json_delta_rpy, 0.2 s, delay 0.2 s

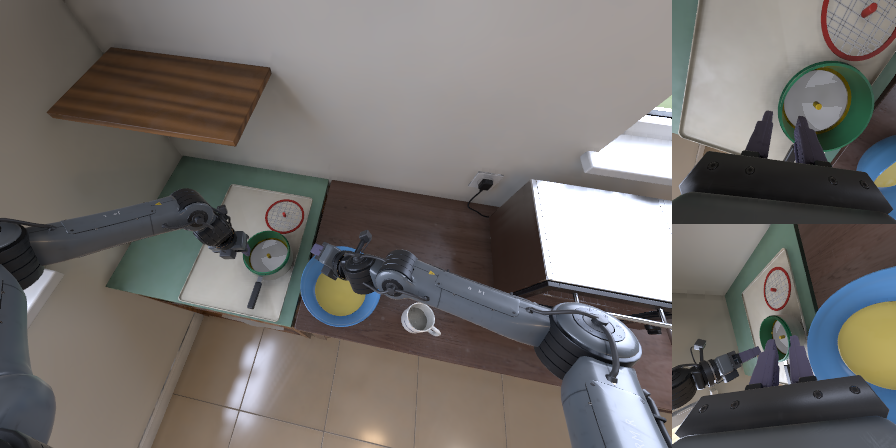R 464 130 209, 36 62 -70, -3 -74 -67, 19. L 429 387 119, 9 2 -100, 30 -95 1, 32. Base. Camera 221 16 907, 43 12 -89, 26 -97 0

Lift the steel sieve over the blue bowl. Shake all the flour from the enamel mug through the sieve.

{"right": {"position": {"x": -11.7, "y": -46.1, "z": 13.1}, "rotation": {"roll": -2.9, "pitch": -5.0, "yaw": 6.6}, "grip": 0.33}, "left": {"position": {"x": -11.5, "y": -10.1, "z": 8.2}, "rotation": {"roll": 1.3, "pitch": -5.8, "yaw": -1.9}, "grip": 0.47}}
